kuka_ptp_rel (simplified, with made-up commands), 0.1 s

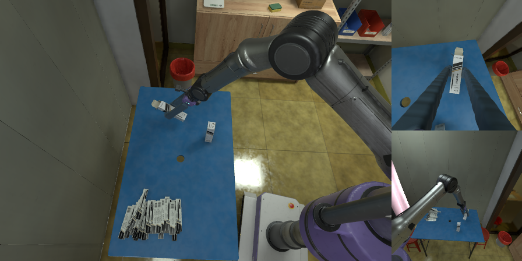R joints -64 63 87 -6 1 -11, 456 877 105, 21 43 -88, 97 -20 14, 42. Torso joints 336. Camera -198 653 1167, 46 5 -88, 21 -98 5

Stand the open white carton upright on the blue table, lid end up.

PTP_REL {A1 1.35, A2 -0.59, A3 4.26, A4 -1.36, A5 -7.32, A6 0.35}
GRIP(41.3)
